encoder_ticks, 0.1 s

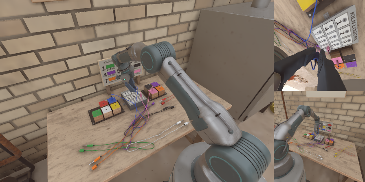R joints -2 58 59 -13 80 144, 681 -36 167, -28 -22 -93, 67 -74 -3, 12. Torso joints 283. Base. Camera 45 324 760, 66 -40 -64, -54 -84 -3
2031,2712,2719,1904,2958,3681,12,283,0,0,2048

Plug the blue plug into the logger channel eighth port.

2027,2741,2679,1866,2970,3722,0,283,0,0,2048
